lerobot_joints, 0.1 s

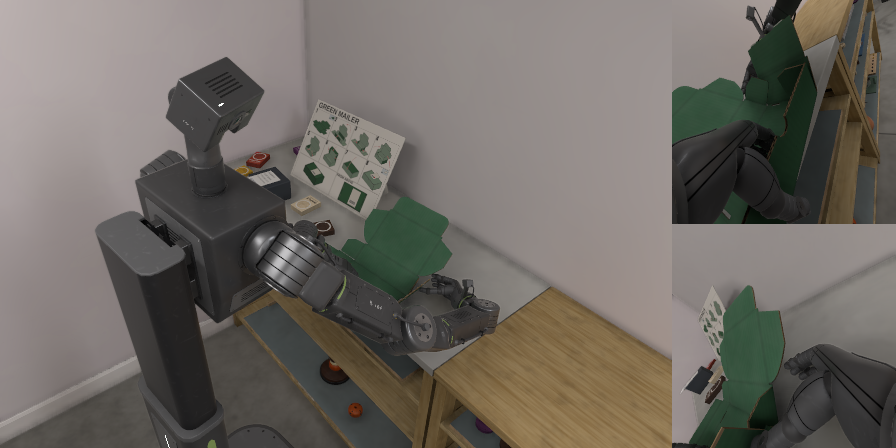R joints 36 29 -33 40 122 -70 -9, 558 -193 57, -30 94 -17, 93 24 -27, 81, tips 13 -7 103, 18 89 104, 4 89 105, -11 90 102, -24 88 86. L joints 16 23 -50 110 22 -63 10, 402 -8 14, -1 -4 -100, -70 72 -2, 55, tips 12 -5 104, 18 -73 106, 4 -72 105, -10 -74 102, -24 -76 91. Torso joints 833. Base. Camera -383 -779 1053, 57 57 -59, 71 -70 0
{"right_j1.pos": 36.5, "right_j2.pos": 28.9, "right_j3.pos": -32.5, "right_j4.pos": 40.0, "right_j5.pos": 121.9, "right_j6.pos": -69.6, "right_j7.pos": -9.0, "right_grip.pos": 100, "right_thumb_x.pos": 13.3, "right_thumb_y.pos": -7.0, "right_thumb_z.pos": 102.9, "right_index_x.pos": 17.5, "right_index_y.pos": 88.7, "right_index_z.pos": 104.4, "right_middle_x.pos": 3.6, "right_middle_y.pos": 89.3, "right_middle_z.pos": 105.2, "right_ring_x.pos": -10.6, "right_ring_y.pos": 89.9, "right_ring_z.pos": 101.9, "right_little_x.pos": -24.0, "right_little_y.pos": 87.6, "right_little_z.pos": 85.9, "left_j1.pos": 15.6, "left_j2.pos": 22.6, "left_j3.pos": -50.5, "left_j4.pos": 109.9, "left_j5.pos": 22.3, "left_j6.pos": -63.2, "left_j7.pos": 10.1, "left_grip.pos": 68, "left_thumb_x.pos": 12.3, "left_thumb_y.pos": -4.8, "left_thumb_z.pos": 104.1, "left_index_x.pos": 17.5, "left_index_y.pos": -73.3, "left_index_z.pos": 105.6, "left_middle_x.pos": 3.9, "left_middle_y.pos": -71.7, "left_middle_z.pos": 104.9, "left_ring_x.pos": -10.4, "left_ring_y.pos": -74.3, "left_ring_z.pos": 102.2, "left_little_x.pos": -23.6, "left_little_y.pos": -75.8, "left_little_z.pos": 91.5, "t1.pos": 832.8, "forward.pos": 0.0, "left.pos": 0.0, "turn_left.pos": 0.0}

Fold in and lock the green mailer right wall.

{"right_j1.pos": 36.8, "right_j2.pos": 28.6, "right_j3.pos": -32.6, "right_j4.pos": 39.4, "right_j5.pos": 121.8, "right_j6.pos": -69.7, "right_j7.pos": -9.1, "right_grip.pos": 100, "right_thumb_x.pos": 13.9, "right_thumb_y.pos": -6.2, "right_thumb_z.pos": 103.1, "right_index_x.pos": 17.4, "right_index_y.pos": 88.8, "right_index_z.pos": 104.5, "right_middle_x.pos": 4.2, "right_middle_y.pos": 89.7, "right_middle_z.pos": 106.0, "right_ring_x.pos": -10.6, "right_ring_y.pos": 90.0, "right_ring_z.pos": 101.9, "right_little_x.pos": -24.0, "right_little_y.pos": 87.8, "right_little_z.pos": 86.0, "left_j1.pos": 16.0, "left_j2.pos": 22.4, "left_j3.pos": -50.5, "left_j4.pos": 108.5, "left_j5.pos": 23.5, "left_j6.pos": -63.0, "left_j7.pos": 9.5, "left_grip.pos": 75, "left_thumb_x.pos": 11.3, "left_thumb_y.pos": -4.9, "left_thumb_z.pos": 103.8, "left_index_x.pos": 17.6, "left_index_y.pos": -73.2, "left_index_z.pos": 105.6, "left_middle_x.pos": 2.6, "left_middle_y.pos": -83.9, "left_middle_z.pos": 107.0, "left_ring_x.pos": -10.4, "left_ring_y.pos": -74.4, "left_ring_z.pos": 102.2, "left_little_x.pos": -23.6, "left_little_y.pos": -75.8, "left_little_z.pos": 91.5, "t1.pos": 832.4, "forward.pos": 0.1, "left.pos": 0.1, "turn_left.pos": 0.0}
